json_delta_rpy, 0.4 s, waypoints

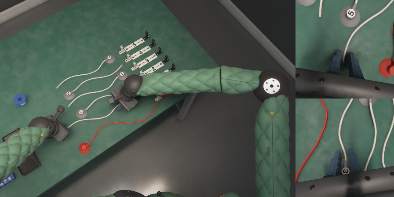R 499 418 23, -19 36 -91, 51 83 22, 18. L 350 605 19, 33 -15 -93, -47 -88 -2, 18. Camera 70 230 1274, 37 4 -93, 23 -97 5

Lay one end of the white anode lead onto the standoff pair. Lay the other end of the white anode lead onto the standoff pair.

{"right": {"position": {"x": -2.7, "y": 1.6, "z": -3.2}, "rotation": {"roll": 0.0, "pitch": 0.0, "yaw": 0.1}}, "left": {"position": {"x": 0.3, "y": -1.7, "z": -6.1}, "rotation": {"roll": -0.2, "pitch": -0.4, "yaw": -0.3}}}
